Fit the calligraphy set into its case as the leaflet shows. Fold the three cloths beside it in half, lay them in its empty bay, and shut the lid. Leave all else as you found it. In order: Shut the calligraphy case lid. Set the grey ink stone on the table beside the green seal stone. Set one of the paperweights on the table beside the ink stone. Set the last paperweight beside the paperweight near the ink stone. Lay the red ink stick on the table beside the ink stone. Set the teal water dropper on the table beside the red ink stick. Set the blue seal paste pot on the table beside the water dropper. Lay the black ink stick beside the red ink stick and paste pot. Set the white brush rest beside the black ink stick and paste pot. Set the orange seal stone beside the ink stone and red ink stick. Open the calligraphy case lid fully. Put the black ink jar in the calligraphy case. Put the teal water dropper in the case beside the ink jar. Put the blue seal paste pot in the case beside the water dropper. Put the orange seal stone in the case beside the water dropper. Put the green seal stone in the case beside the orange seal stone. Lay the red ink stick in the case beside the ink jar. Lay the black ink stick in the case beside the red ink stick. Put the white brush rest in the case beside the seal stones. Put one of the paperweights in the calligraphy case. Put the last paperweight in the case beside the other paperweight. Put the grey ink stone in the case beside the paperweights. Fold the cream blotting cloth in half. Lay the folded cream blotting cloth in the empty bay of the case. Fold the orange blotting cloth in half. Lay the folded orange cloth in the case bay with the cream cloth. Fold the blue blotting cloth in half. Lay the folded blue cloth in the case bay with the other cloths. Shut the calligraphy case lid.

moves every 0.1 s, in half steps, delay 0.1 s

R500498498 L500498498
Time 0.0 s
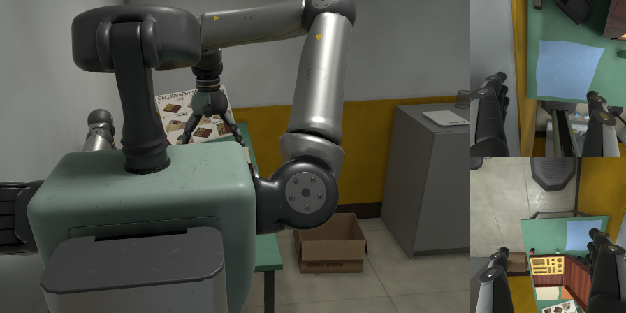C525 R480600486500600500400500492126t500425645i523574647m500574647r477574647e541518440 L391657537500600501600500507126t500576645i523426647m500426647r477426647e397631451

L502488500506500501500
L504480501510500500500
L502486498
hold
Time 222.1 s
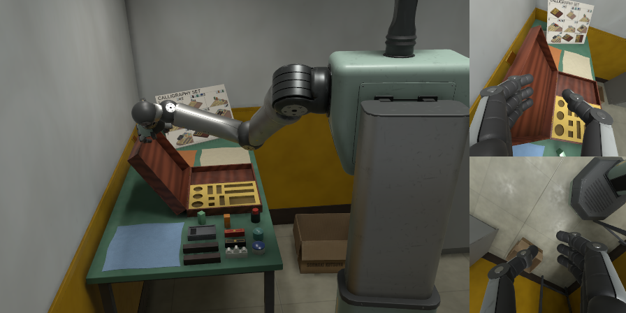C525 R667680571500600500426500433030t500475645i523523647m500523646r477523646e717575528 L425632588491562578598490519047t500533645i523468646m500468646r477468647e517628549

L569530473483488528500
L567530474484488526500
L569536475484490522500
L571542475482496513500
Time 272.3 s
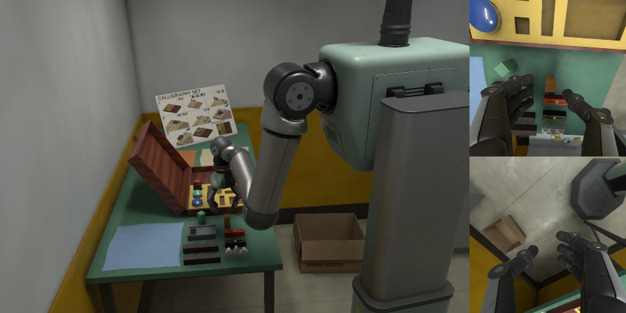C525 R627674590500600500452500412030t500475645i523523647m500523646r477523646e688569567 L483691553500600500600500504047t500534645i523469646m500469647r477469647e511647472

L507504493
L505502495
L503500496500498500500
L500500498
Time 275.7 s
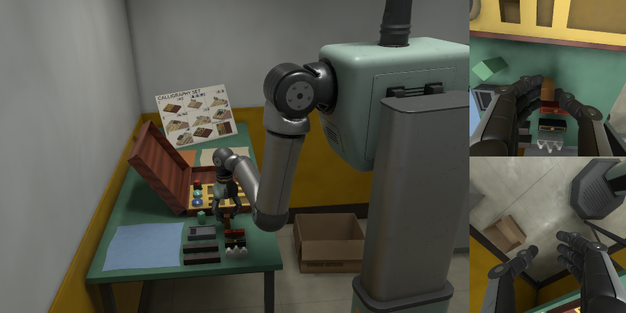C525 R627674590500600500452500412030t500475645i523523647m500523646r477523646e688569567 L484700552500600500600500506019t500519646i523485647m500482648r477486647e516648472

Lt500488495i500504498m500508497r500504498
Lt500488495i500505498m500510497r500505498
Lm500512496
Li500503499r500503499
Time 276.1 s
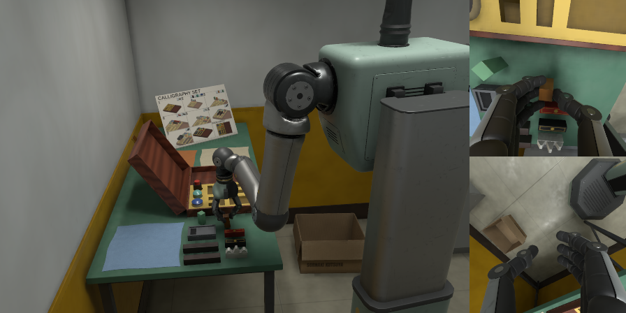C525 R627674590500600500452500412030t500475645i523523647m500523646r477523646e688569567 L484700552500600500600500506017t500515644i523489645m500481648r477490645e516648472

Lt500491497m500514495
hold
hold
hold
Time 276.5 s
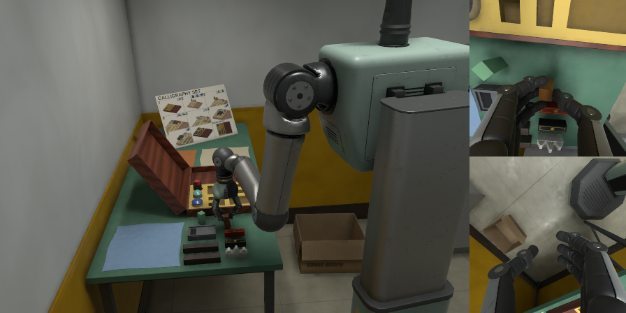C525 R627674590500600500452500412030t500475645i523523647m500523646r477523646e688569567 L483700552500600500600500506017t500515644i523491644m500481648r477492644e516648472

L498500498
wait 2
L498490498
L498480498
L500466498
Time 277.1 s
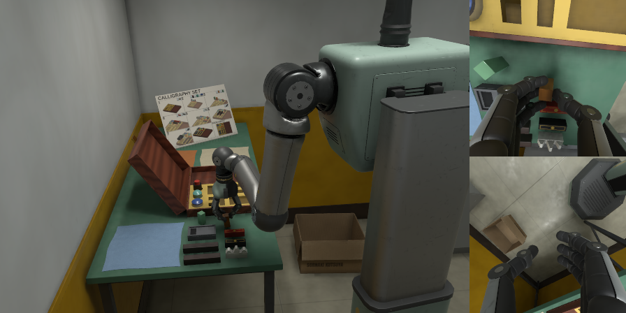C525 R627674590500600500452500412030t500475645i523523647m500523646r477523646e688569567 L483699552500600500600500506017t500515644i523491644m500481648r477492644e516648472

L500458500
L495450507
L490448523498500502500
L479464553497502504500
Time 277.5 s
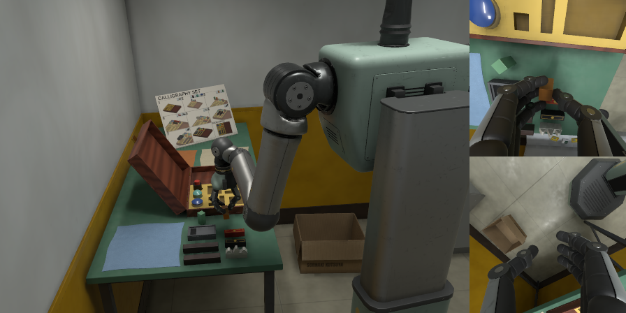C525 R627674590500600500452500412030t500475645i523523647m500523646r477523646e688569567 L482688555499600500600501506017t500515644i523491644m500481648r477492644e508646473

L468486582499500506500
L464496596501500508500
L464496596501502508500m500515494
L467496592501502508500
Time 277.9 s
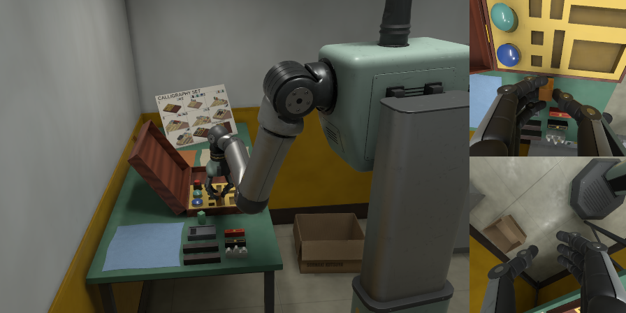C525 R627674590500600500452500412030t500475645i523523647m500523646r477523646e688569567 L476686572495600499600505506017t500515644i523491644m500481648r477492644e505643487

L470498584501500508500
L476506559501500506500
L485512532
L492514513
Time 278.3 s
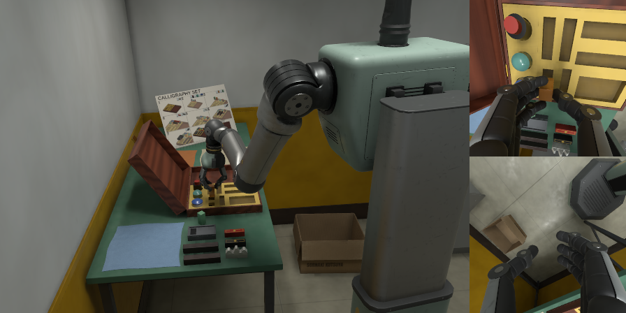C525 R627674590500600500452500412030t500475645i523523647m500523646r477523646e688569567 L469687588490600498599510505017t500515644i523491644m500481647r477492644e504637505

L497512504502500502500
L498508500
L498504500
hold
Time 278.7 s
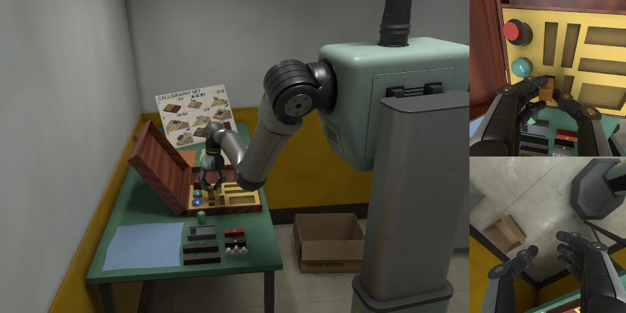C525 R627674590500600500452500412030t500475645i523523647m500523646r477523646e688569567 L469690589489599499599511505017t500515644i523491644m500481647r477492644e506636507

L500500498
hold
hold
Lt500492497m500516494
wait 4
L502498498
L502500500
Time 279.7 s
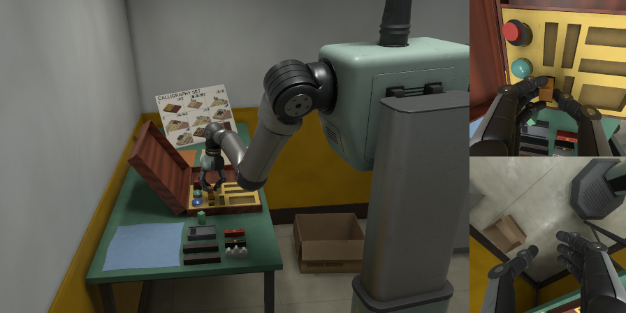C525 R627674590500600500452500412030t500475645i523523647m500523646r477523646e688569567 L469690590489599499599511505017t500515644i523491644m500481647r477492644e506636507

L502502500
L500504498
L500508498
L500510498
